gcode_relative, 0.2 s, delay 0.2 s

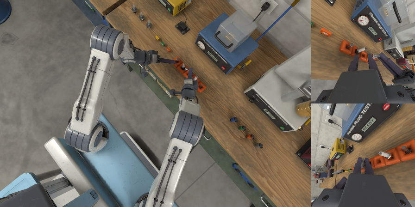R 840 158 993, 69 51 -51, -18 -57 -80, 8. L 797 267 994, 71 -46 -53, 18 -62 77, 25. Camera 437 -15 1983, 15 16 -98, 76 -65 1

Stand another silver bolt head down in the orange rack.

T1 G91 G1 X3.3 Y2.7 Z-8.0 A-14.2 B-6.9 C2.3 S0.0
T2 G91 G1 X6.7 Y7.6 Z-7.8 A13.6 B-4.9 C-10.6 S24.9
